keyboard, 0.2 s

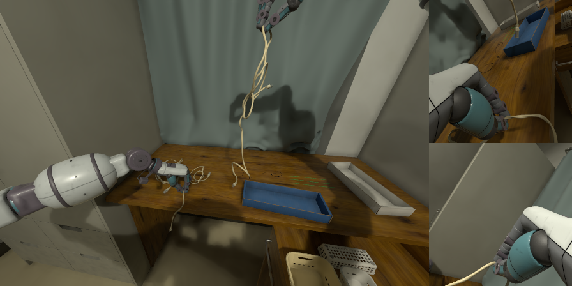R 130 -119 468, -50 82 28, -72 -57 40, 0, tips 20 49 153, 25 63 155, 6 61 153. L -145 490 516, 16 98 8, -88 18 -43, 0, tips 21 -50 153, 31 -62 154, 6 -62 155. Base. Head 14 26. Camera 633, 0 44 90, 100 0 0

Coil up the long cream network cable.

-
